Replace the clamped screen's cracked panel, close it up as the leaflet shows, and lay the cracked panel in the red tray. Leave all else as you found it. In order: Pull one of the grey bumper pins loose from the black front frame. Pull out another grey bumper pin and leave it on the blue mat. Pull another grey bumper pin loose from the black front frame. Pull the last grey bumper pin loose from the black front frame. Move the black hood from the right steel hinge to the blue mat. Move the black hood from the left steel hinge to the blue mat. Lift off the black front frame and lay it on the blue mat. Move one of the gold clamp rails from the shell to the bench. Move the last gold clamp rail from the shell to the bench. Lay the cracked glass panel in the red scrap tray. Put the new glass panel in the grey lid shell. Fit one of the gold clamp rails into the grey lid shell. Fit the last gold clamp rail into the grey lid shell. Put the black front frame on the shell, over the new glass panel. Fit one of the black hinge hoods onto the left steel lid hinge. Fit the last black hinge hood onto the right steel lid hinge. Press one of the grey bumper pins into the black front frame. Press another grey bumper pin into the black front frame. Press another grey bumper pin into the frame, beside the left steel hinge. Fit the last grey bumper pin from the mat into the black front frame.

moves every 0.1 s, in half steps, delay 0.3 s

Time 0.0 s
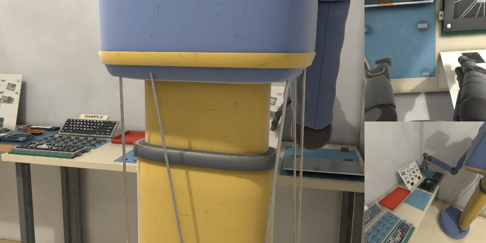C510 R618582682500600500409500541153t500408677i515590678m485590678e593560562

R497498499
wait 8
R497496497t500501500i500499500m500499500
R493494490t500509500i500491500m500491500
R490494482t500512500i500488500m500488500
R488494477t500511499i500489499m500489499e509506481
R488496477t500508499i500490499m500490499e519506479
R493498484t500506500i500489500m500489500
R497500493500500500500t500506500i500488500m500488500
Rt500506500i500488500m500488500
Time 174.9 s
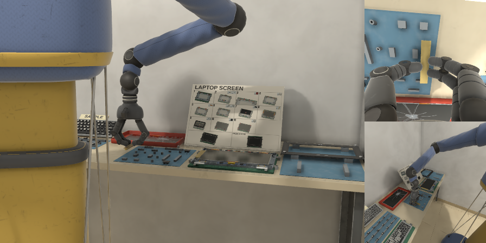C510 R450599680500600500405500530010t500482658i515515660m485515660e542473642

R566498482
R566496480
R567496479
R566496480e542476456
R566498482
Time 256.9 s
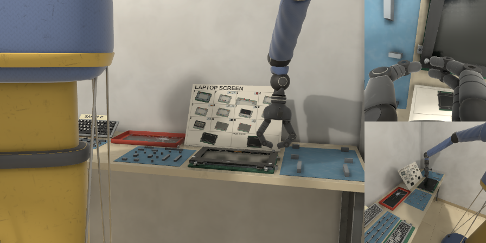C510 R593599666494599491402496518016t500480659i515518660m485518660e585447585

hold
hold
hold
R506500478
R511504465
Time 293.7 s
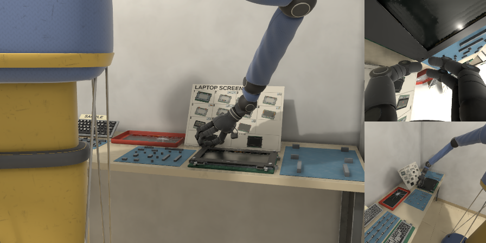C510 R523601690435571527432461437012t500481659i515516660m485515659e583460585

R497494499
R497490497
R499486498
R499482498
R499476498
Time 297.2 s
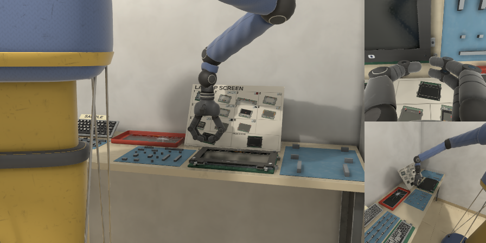C510 R527598691500600500408500539015t500480659i515517660m485518660e573464606

R493498499501480497500
R493500499501472497500
R491500500500466496500e492498517
R491502500500466496500
R492502501498466496500
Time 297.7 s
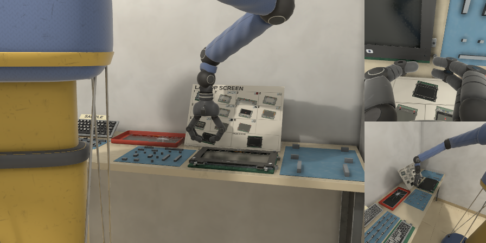C510 R526598692501600500404501527030t500473658i515525660m485525660e573465606

R493504499498464496500
R491506500500466496500
R489510500500470496500
R489514500500476496500
R494512501501482497500
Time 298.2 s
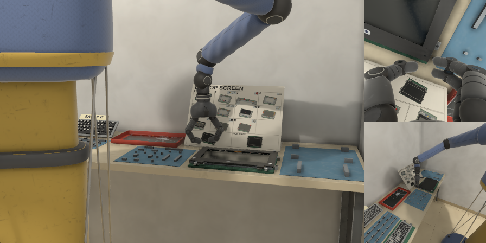C510 R525600692504600500400505496030t500473659i515525660m485526660e571464609

R495506498501490497500
R497500497
R497498497500498500500
hold
hold
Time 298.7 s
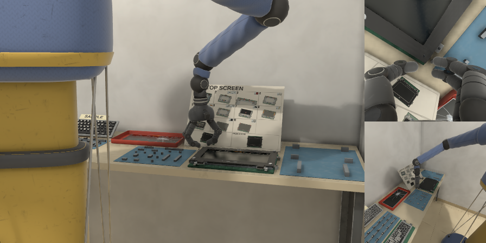C510 R523603693507600501402507479030t500473659i515525660m485526660e570466611

R498504496
R498512496
R497514497
R497512499
R499508498
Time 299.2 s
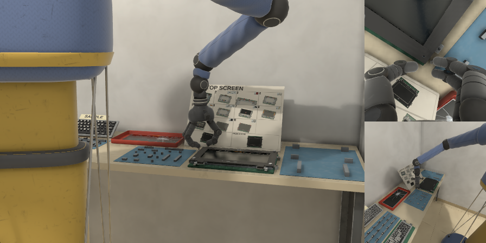C510 R523604692507600501403507478030t500473659i515525660m485526660e569466611

R500504500
R499500503
R498498505
R499496507
R499496507
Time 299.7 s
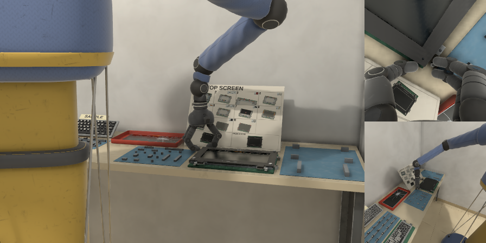C510 R523607693507600501403507478030t500473659i515525660m485526660e568468612

R499496507
R499496507
R499496507
R498496505
R497496499
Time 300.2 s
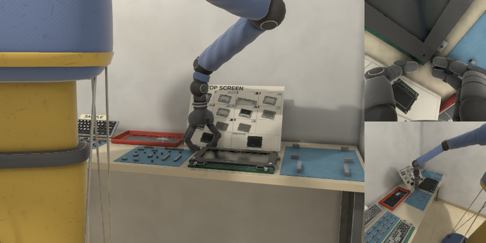C510 R523607695507600501403507478030t500473658i515525660m485526660e568469613

R496496495500498500500t500504500i500496500m500496500
R491496495502486504500t500503499i500499499m500498499
R488496498501472508500t500504500i500497500m500497500
R488498498501466508500t500504500i500496500m500495500
R487498499501464508500
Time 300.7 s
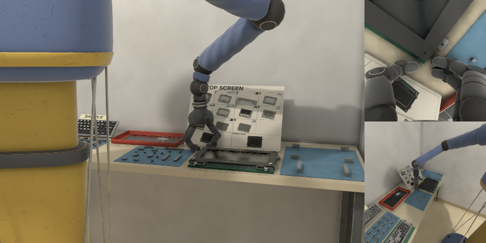C510 R523607696506600501403507477026t500475658i515524660m485524660e567469614

R486498497501464508500t500499500i500499500m500499500
R486496497502464510500t500500499m500500499e503492501
R485496496500464511500t500501499i500499500m500499499
R487494495500466509500
R490496498501478506500t500500501i500500501m500500501
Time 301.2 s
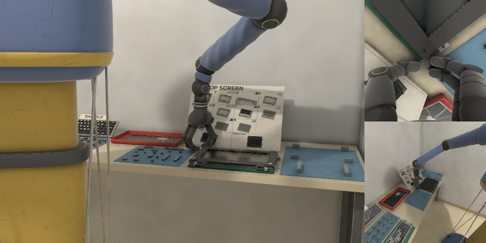C510 R520608696498600503414500448020t500478658i515520660m485520660e568468612

Rt500501500i500499500m500499500
Rt500500501m500500501
Rt500502499i500498499m500499499
Rt500500501i500500501m500500501
R497498497t500502500i500499500m500498500
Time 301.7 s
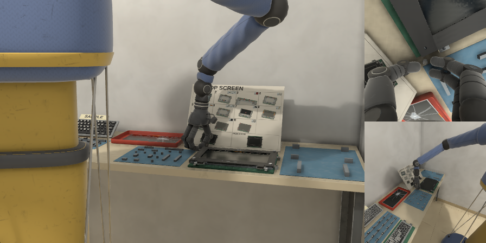C510 R517608695492600502426495432017t500479658i515519660m485519660e569466612

R497500497m500498500
R497502499t500501500i500499500m500499500
R497502499m500501500
R497502499t500499500m500501500
R499502498
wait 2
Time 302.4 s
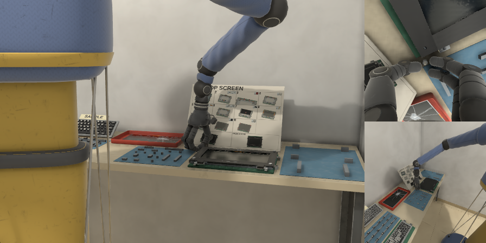C510 R517609696492600502426495433014t500481658i515518660m485517660e569467612

Rt500505500i500495500m500495500
hold
Ri500495500m500495500
Rt500503500i500495500m500495500
Rt500503500i500496500m500495500
Rt500498500i500501500m500495500
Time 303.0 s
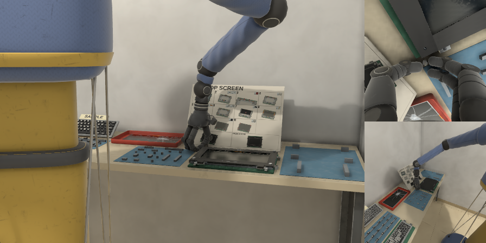C510 R517609696492600502426495433009t500484658i515515660m485515660e569467612

Rt500499500i500499500m500501500
Rt500501499i500498499m500500499
hold
hold
hold
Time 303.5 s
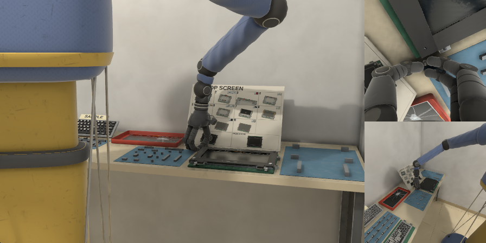C510 R517609696492600502426495433004t500485658i515512660m485509660e569467612

R497494497
R497492497
R499490498
R499488498
R497484499
